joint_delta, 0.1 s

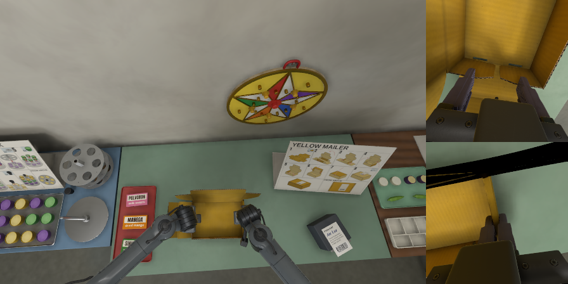R joints -18 12 -34 89 10 -70 25, 233 -136 68, 0 -7 -100, 2 -100 7, 9. L joints -9 20 -45 91 -21 -69 -22, 228 93 83, 1 0 -100, -100 -2 -1, 71. Torso joints 704. Base. Head 0 69. Camera 216 0 1032, 36 0 -93, 0 -100 0

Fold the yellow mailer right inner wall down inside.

R500503498501503499500497 L504496499484501507498501 B500500500 E501500
